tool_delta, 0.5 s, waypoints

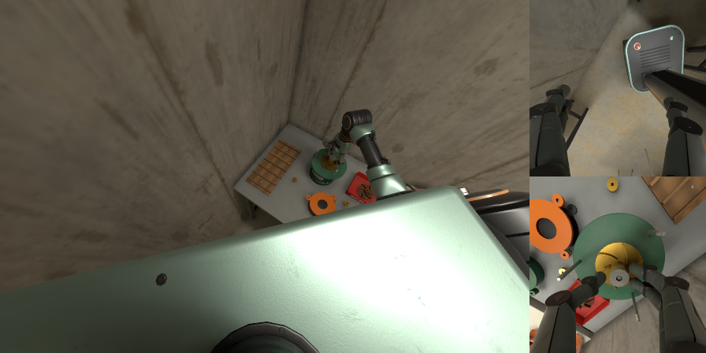R 314 692 432, 1 100 0, -20 0 98, 32, tips 0 -25 146, 12 24 147, -12 25 147. L -272 813 -107, 0 100 0, 100 0 -4, 126, tips 0 75 146, 12 -74 147, -12 -74 147. Base. Camera 867, 0 90 44, 100 0 0

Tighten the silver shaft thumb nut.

R498501500499500366501t500500500i500500500m500500500 L500500500t500500500i500500500m500500500 B500500500
